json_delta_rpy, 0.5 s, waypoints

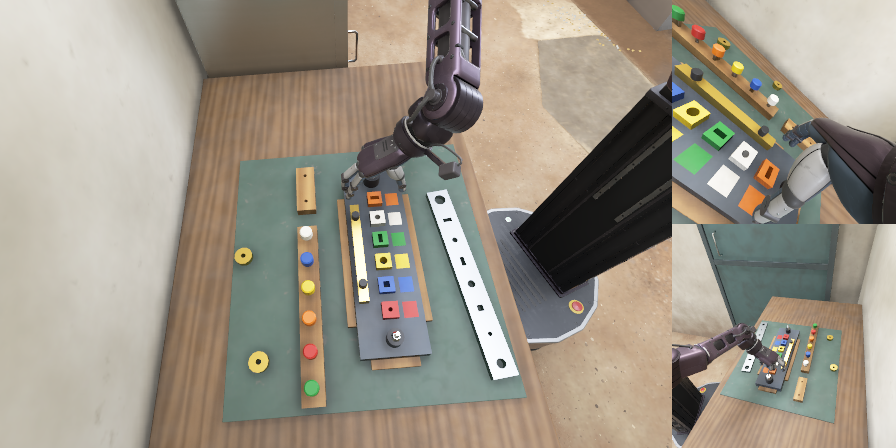R 567 -152 69, -1 2 -100, 94 -35 -1, 81, tips 12 -9 103, 20 87 105, 5 88 105, -8 34 56, -18 33 50. Base. Camera 755 139 599, -16 -43 -89, -91 41 -3

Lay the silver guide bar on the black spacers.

{"arm": {"position": {"x": -23.0, "y": 54.3, "z": 3.3}, "rotation": {"roll": -0.6, "pitch": -0.2, "yaw": 1.8}, "grip": 0.63, "thumb": {"thumb_x": 0.1, "thumb_y": 17.2, "thumb_z": 0.9}, "index": {"index_x": 0.0, "index_y": -16.8, "index_z": 0.9}, "middle": {"middle_x": 0.0, "middle_y": -17.1, "middle_z": 0.0}, "ring": {"ring_x": 0.0, "ring_y": 0.2, "ring_z": -0.6}, "little": {"little_x": 0.4, "little_y": 0.1, "little_z": -0.8}}}
